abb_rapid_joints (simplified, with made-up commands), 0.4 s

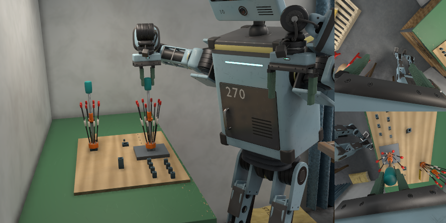R joints 129 86 -90 133 -68 110 167, 261 -380 325, 1 0 -100, 90 -44 1, 30. L joints 128 69 -86 120 115 -111 56, 322 334 377, 0 0 -100, 0 -100 0, 110. Torso joints 509. Base. Camera 1262 924 625, -62 -74 -25, -76 65 -4
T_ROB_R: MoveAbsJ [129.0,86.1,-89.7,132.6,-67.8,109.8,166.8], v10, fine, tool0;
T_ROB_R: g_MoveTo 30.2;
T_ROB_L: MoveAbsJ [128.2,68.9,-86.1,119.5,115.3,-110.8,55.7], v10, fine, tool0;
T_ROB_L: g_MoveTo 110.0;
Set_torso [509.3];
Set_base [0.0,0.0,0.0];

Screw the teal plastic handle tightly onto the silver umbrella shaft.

T_ROB_R: MoveAbsJ [128.7,85.9,-90.0,132.5,-67.7,109.9,166.4], v10, fine, tool0;
T_ROB_R: g_MoveTo 41.3;
Set_base [-0.1,0.0,0.0];
